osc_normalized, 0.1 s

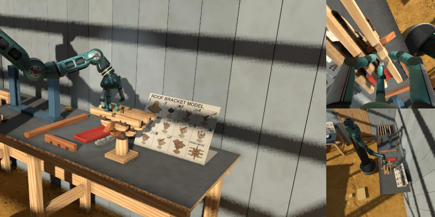R 595 221 263, 4 -6 -100, -100 1 -4, 34, tips 0 -21 152, 28 16 153, -19 11 152. Base. Camera 867 -1171 696, -2 96 -29, 100 4 7

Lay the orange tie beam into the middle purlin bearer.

[0.000, -0.001, 0.037, 0.000, 0.000, 0.000, 0.54, 0.000, 0.000, 0.000, 0.000, 0.000, 0.000, 0.000, 0.000, 0.000, 0.000, 0.000, 0.000]
